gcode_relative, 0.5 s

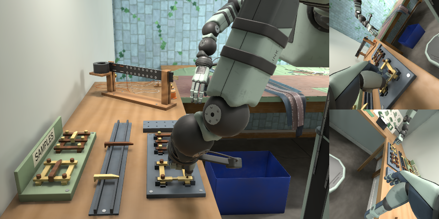R 328 -207 68, -1 0 -100, 36 93 -1, 81, tips 13 -10 103, 18 89 104, 3 90 105, -11 90 102. L 420 294 38, 12 -15 -98, -7 99 -16, 0, tips 29 -54 87, 17 -35 53, 4 -34 54, -8 -32 49. Base. Camera 440 859 399, 3 -94 -34, -100 -3 1

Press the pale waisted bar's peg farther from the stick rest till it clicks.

T2 G91 G1 X0.1 Y2.2 Z-7.5
